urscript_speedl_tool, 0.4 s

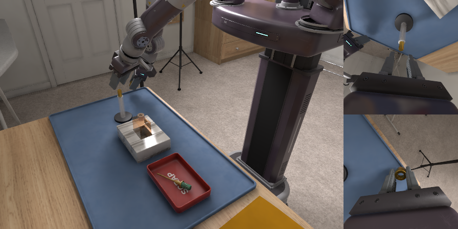R -172 514 971, -46 86 22, -6 -27 96, 29. L -194 410 789, -44 85 28, -55 -1 -83, 35. Base. Camera 1323, -1 57 82, 100 1 0

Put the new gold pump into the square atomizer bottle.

speedl(in_tool([0.000, 0.000, 0.000, 0.00, 0.00, 0.00]), a=5) # right
rq_move(255) # right
speedl(in_tool([0.046, -0.003, 0.071, 0.00, 0.01, 0.00]), a=5) # left
rq_move(177) # left
set_base([0.000, 0.000, 0.000])
